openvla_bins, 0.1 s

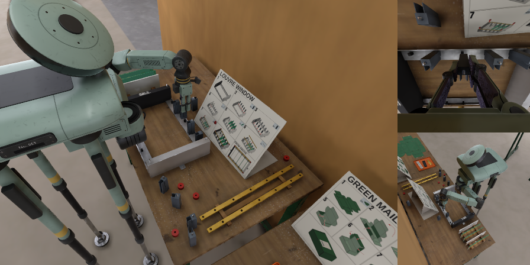R -70 -126 1164, -1 70 72, 45 64 -62, 21. Base. Camera 871, 0 -69 -72

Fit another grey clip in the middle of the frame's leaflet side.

128 130 131 129 128 128 1 128 128 128
